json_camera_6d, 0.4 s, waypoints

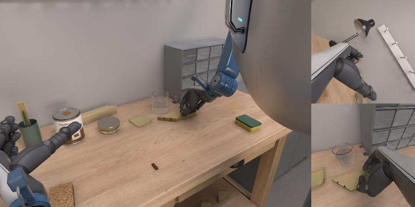R 124 37 1055, -55 73 40, 7 -45 89, 11, tips 24 44 155, 25 90 156, 9 62 105, -14 57 94, -30 55 85. L -271 54 506, 11 -57 82, 99 4 -11, 136, tips 21 15 175, 30 -148 177, 6 -149 178, -18 -150 173, -40 -147 146. Camera 526, -2 -90 -44
{"right": {"position": [0.124, 0.037, 1.055], "rotation": [-0.830, -0.521, -0.200, 0.065, -0.447, 0.892], "gripper": 0.011, "thumb": [0.024, 0.044, 0.155], "index": [0.025, 0.090, 0.156], "middle": [0.009, 0.062, 0.105], "ring": [-0.014, 0.057, 0.094], "little": [-0.030, 0.055, 0.085]}, "left": {"position": [-0.271, 0.054, 0.506], "rotation": [-0.032, -0.823, -0.567, 0.993, 0.036, -0.109], "gripper": 0.136, "thumb": [0.021, 0.015, 0.175], "index": [0.030, -0.148, 0.177], "middle": [0.006, -0.149, 0.178], "ring": [-0.018, -0.150, 0.173], "little": [-0.040, -0.147, 0.146]}}

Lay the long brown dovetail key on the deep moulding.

{"right": {"position": [0.117, 0.024, 1.016], "rotation": [-0.832, -0.507, -0.224, 0.031, -0.446, 0.894], "gripper": 0.016, "thumb": [0.024, 0.038, 0.155], "index": [0.024, 0.095, 0.156], "middle": [0.009, 0.062, 0.105], "ring": [-0.014, 0.058, 0.093], "little": [-0.030, 0.055, 0.085]}, "left": {"position": [-0.272, 0.054, 0.506], "rotation": [-0.031, -0.823, -0.568, 0.993, 0.037, -0.109], "gripper": 0.136, "thumb": [0.021, 0.015, 0.175], "index": [0.030, -0.148, 0.177], "middle": [0.006, -0.149, 0.178], "ring": [-0.018, -0.150, 0.173], "little": [-0.040, -0.147, 0.146]}}
